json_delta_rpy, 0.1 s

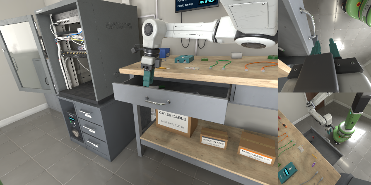R 376 461 177, -14 9 -99, -58 -81 0, 30. Camera 224 -163 386, 16 92 -37, 98 -20 -8

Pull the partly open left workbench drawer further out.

{"arm": {"position": {"x": 9.4, "y": 5.4, "z": -17.4}, "rotation": {"roll": 0.2, "pitch": 0.6, "yaw": -2.0}}}
